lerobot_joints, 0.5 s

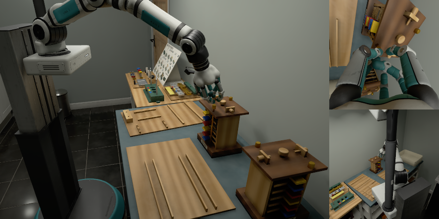R joints 24 59 60 26 46 -25, 799 -240 276, 40 16 -90, 90 -28 35, 21, tips 0 -18 147, 20 -6 147, -10 -14 116, -12 17 147, -17 -5 146. Torso joints 927. Base. Camera 620 -1114 647, -2 90 -44, 100 2 -1
{"j1.pos": 23.8, "j2.pos": 58.5, "j3.pos": 60.2, "j4.pos": 25.7, "j5.pos": 45.7, "j6.pos": -25.2, "grip.pos": 13, "thumb_x.pos": 0.0, "thumb_y.pos": -18.2, "thumb_z.pos": 146.5, "index_x.pos": 19.6, "index_y.pos": -5.7, "index_z.pos": 146.5, "middle_x.pos": -9.8, "middle_y.pos": -13.5, "middle_z.pos": 116.2, "ring_x.pos": -12.1, "ring_y.pos": 16.5, "ring_z.pos": 147.0, "little_x.pos": -17.1, "little_y.pos": -5.2, "little_z.pos": 146.2, "t1.pos": 926.5, "forward.pos": 0.0, "left.pos": 0.0, "turn_left.pos": 0.0}

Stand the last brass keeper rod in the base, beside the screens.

{"j1.pos": 24.4, "j2.pos": 59.4, "j3.pos": 58.6, "j4.pos": 28.4, "j5.pos": 47.5, "j6.pos": -31.9, "grip.pos": 13, "thumb_x.pos": 0.0, "thumb_y.pos": -18.1, "thumb_z.pos": 146.5, "index_x.pos": 19.8, "index_y.pos": -5.2, "index_z.pos": 146.6, "middle_x.pos": -9.7, "middle_y.pos": -13.4, "middle_z.pos": 116.3, "ring_x.pos": -12.1, "ring_y.pos": 16.4, "ring_z.pos": 147.0, "little_x.pos": -17.1, "little_y.pos": -5.1, "little_z.pos": 146.1, "t1.pos": 926.5, "forward.pos": 0.0, "left.pos": -0.1, "turn_left.pos": 0.0}
